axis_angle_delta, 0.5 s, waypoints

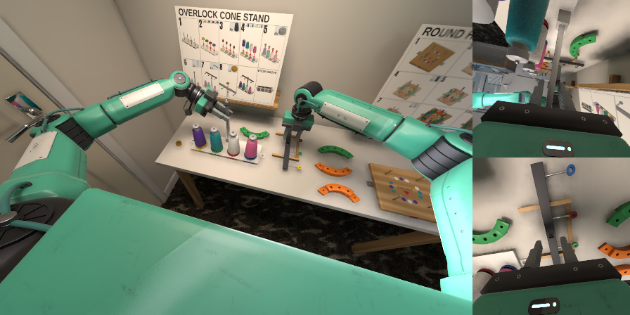R 657 -84 67, -1 0 -100, 0 -100 0, 39. L 609 191 168, 0 -87 -49, 100 0 -1, 29. Base. Camera 126 21 586, 56 16 -81, 27 -96 0

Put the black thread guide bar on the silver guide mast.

right position: 0.0 -0.1 -3.6; rotation: -0.06 0.11 0.99 0.5
left position: 0.0 0.0 0.0
base: 0.0 0.0 0.0
